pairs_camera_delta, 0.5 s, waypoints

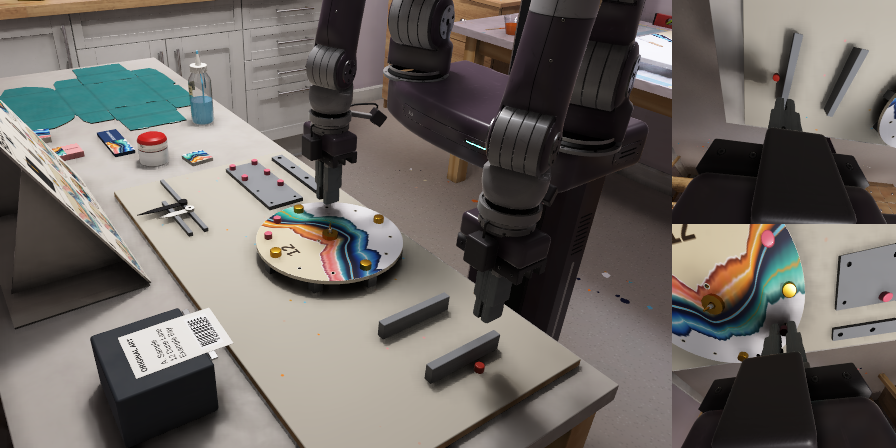R -14 -53 1050, -3 86 51, -56 -44 70, 11. L 190 104 744, -3 86 51, -56 -44 70, 3. Base. Camera 562, 3 -86 -51

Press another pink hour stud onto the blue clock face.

R: position x=-2 y=+7 z=+5 rotation rx=-0.1 ry=+0.0 rz=+0.0 grip=-4 | L: position x=+0 y=+0 z=+0 grip=+4 | base forward=+0 left=+0 turn_left=+0.0
